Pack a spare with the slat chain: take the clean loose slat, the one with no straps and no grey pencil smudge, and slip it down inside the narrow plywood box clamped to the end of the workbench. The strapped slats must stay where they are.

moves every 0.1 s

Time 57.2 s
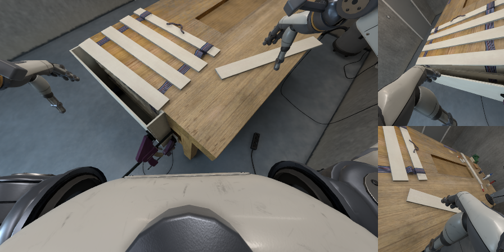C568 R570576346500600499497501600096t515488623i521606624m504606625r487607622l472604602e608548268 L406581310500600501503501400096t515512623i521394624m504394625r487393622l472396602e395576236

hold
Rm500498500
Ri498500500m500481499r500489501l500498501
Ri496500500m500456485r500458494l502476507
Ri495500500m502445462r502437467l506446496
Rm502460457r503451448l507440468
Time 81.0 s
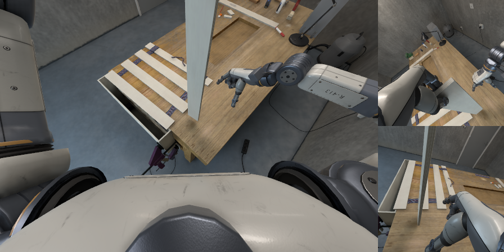C568 R537606328470594487460500591072t515487623i515606624m506544574r490541566l478540559e609550264 L504518339505600495427500431007t515468624i519445625m504447625r488450622l472449609e443516300

L460491490499501500500e470503493
L454495490
L449498490499501500500
L447499490
L445499490499502500500e462504481
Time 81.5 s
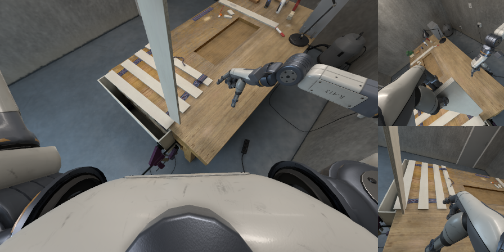C568 R537606327470594487460500591072t515487623i515606624m506544574r490541566l478540559e609550264 L477517334506600494426500433007t515468624i519445625m504447625r488450622l472449609e425519295

L445499490e464503479
L448498491e469502478
L454498492500501500500e474502479
L461498493e481502483
L467499494499501500500e486501486
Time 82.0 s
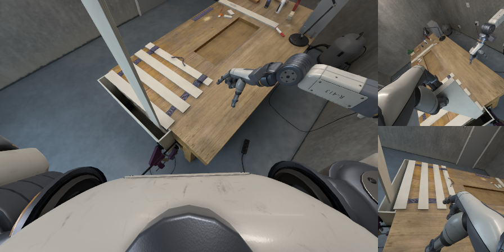C568 R537606328470594487460500591072t515487623i515606624m506544574r490541566l478540559e609550264 L452517329506600494425501434007t515468624i519445625m504447625r488450622l472449609e409521284

L474499495e489498487
L480499496e492498490
L486498497
L491498498
L495499499
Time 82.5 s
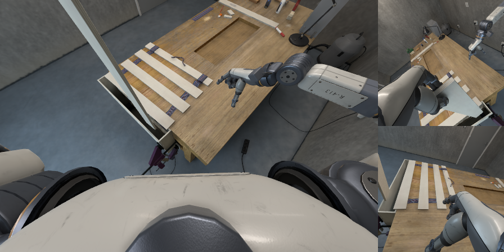C568 R537606328470594487460500591072t515487623i515606624m506544574r490541566l478540559e609550264 L443516328506600493424500435007t515468624i519445625m504447625r488450622l472449609e404520280

L498499500
hold
hold
hold
hold
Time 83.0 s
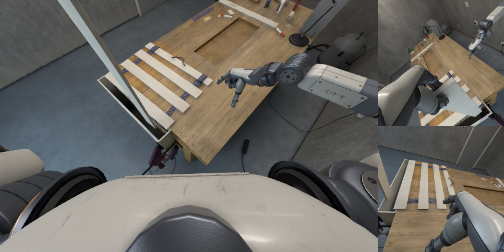C568 R537606328470594487460500591072t515487623i515606624m506544574r490541566l478540559e609550264 L442517328506600493424500435007t515468624i519445625m504447625r488450622l472449609e404521280

hold
L501498499
hold
hold
hold
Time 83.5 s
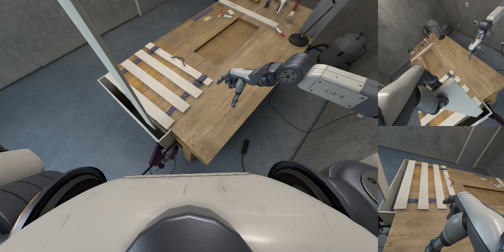C568 R537606328470594487460500591072t515487623i515606624m506544574r490541566l478540559e609550264 L443516328506600493424500435007t515468624i519445625m504447625r488450622l472449609e404520280

hold
hold
Lt499478492m500506496r500502499
L500501499
L500506499
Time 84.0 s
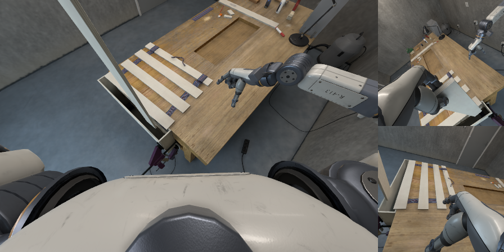C568 R537606328470594487460500591072t515487623i515606624m506544574r490541566l478540559e609550264 L443517327506600493424500435007t515468624i519445625m504447625r488450622l472449609e404521280

L500514500
L500527500
L499539499
L499547498
L501552497500500499500
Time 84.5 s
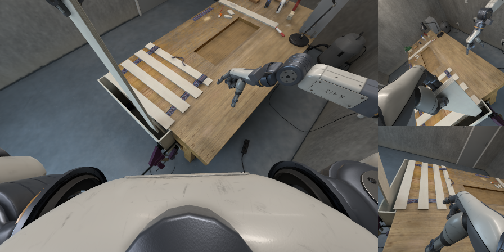C568 R537606328470594487460500591072t515487623i515606624m506544574r490541566l478540559e609550264 L442537327506600493424500434007t515468624i519445625m504447625r487450622l472449609e397532275

L505552494e483522475
L509554490
L512551487
L514549485
L515549484
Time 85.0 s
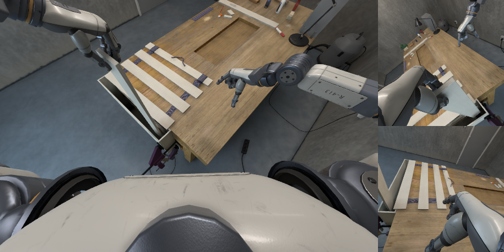C568 R537606328470594487460500591072t515487623i515606624m506544574r490541566l478540559e609550264 L448566321506600493424500434007t515468624i519445625m504447625r487450622l472449609e390542261

L516549484
L516548484
L516550484
L515550484
L515548484
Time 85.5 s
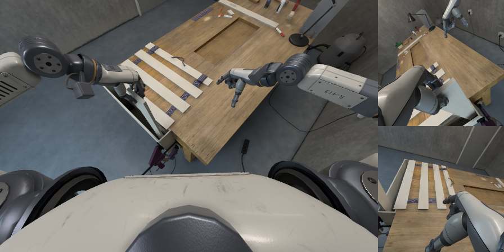C568 R537606328470594487460500591072t515487623i515606624m506544574r490541566l478540559e609550264 L457594313506600493425500434007t515468624i519445625m504447624r487450622l472449609e388547254

L516548484499499499500
L516549484i501513495m501505498r500502499
L516550484e503513506
L515549485
L512546488i499511495
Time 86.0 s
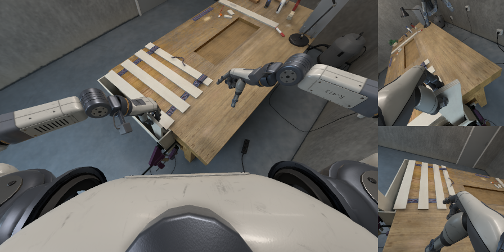C568 R537606328470594487460500591072t515487623i515606624m506544574r490541566l478540559e609550264 L465622305507599492425500434007t514468624i522445625m504447625r487449622l472449609e389555256

L510544489
L509541491
L508540493
L505537495t502478492m500506497
L503533497
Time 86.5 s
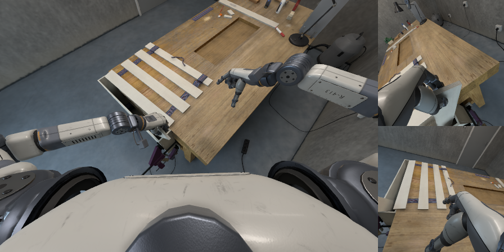C568 R537606328470594487460500591072t515487623i515606624m506544574r490541566l478540559e609550264 L469644301507599493425500434007t513468624i521445625m504447625r487448622l472449609e394566258

L501532498501500501500
L499529500502500502500
L497529502502500502500t504478493m500506498r501504498
L495529504502499502500
L492528507502499503500
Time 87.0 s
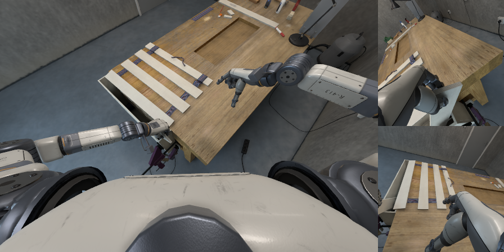C568 R537606328470594487460500591072t515487623i515606624m506544574r490541566l478540559e609550265 L467660302504600496425500434007t514468625i521445625m503447625r487449622l472449609e398575259

L489527509503500504500
L487525512503500504500t503477492r500502499
L485523514503499504500
L484521515504500504500
L484521515503500503500
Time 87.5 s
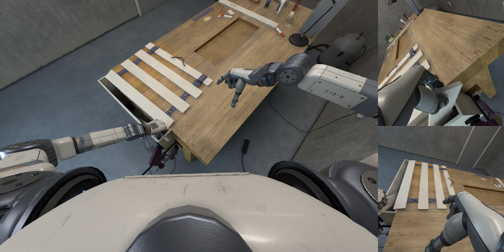C568 R537606328470594487460500591072t515487623i515606624m506544574r490541566l478540559e609550265 L460673309497600502425499434007t515467625i521445625m503447625r487449622l472449609e402581261

L484519515503500503500
L484518515503500503500
L483518516502500503500
L483518516502499502500
L484516516502500502500
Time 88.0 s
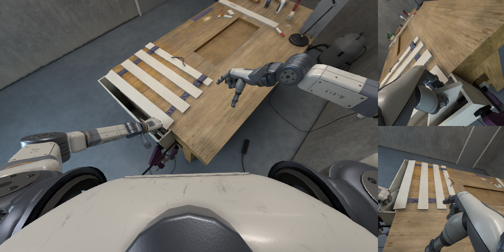C568 R537606328470594487460500591072t515487623i515606624m506544574r490541566l478540559e609550265 L451683317492599506425498434007t515467625i521445625m503447625r487449622l472449609e407583266

L484516515502500502500
L485514515
L488513511501500501500
L491513508
L496513503501500501500
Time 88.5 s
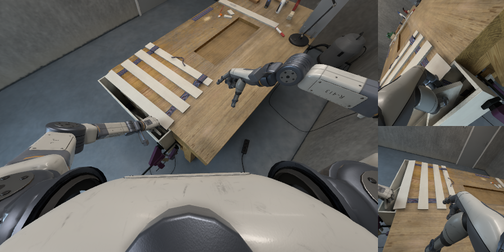C568 R537606328470594487460500591072t515487623i515606624m506544574r490541566l478540559e609550265 L445691323490599509425498434007t515467625i521445625m503447625r487449622l472449609e415584275

L501511499
L504509495
L505505495
L504502497
hold
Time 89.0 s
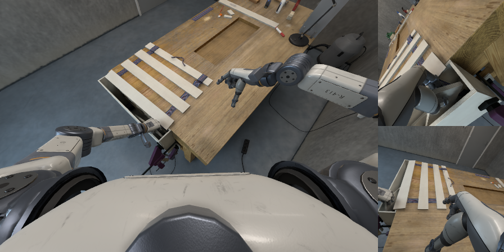C568 R537606328470594487460500591072t515487623i515606624m506544574r490541566l478540559e609550264 L446694322489599510425498434007t515467625i521445625m503447625r487449622l472449609e418588273

hold
hold
hold
L500500500t501484495i500509497m501504498r500501500
Lt500495499i500503499m500501499r500501500
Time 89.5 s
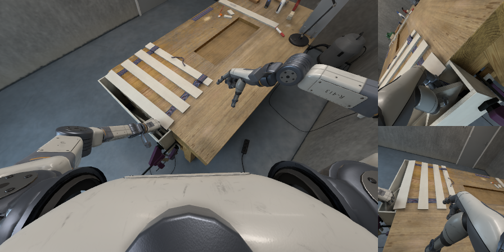C568 R537606328470594487460500591072t515487623i515606624m506544574r490541566l478540559e609550265 L446694322489599510425498434007t515468625i522444625m504447625r487449622l472449609e418588273

Lt500501500i500499500m500499500r500499500l500499500
Lt500503500i499497500m500497500r500496500l500496500
Lt500505500i500495500m500494500r500492501l500494500
Lt500504500i500494500m500491500r501491499l500488500
Lt500499500i500496500m500493500r501492499
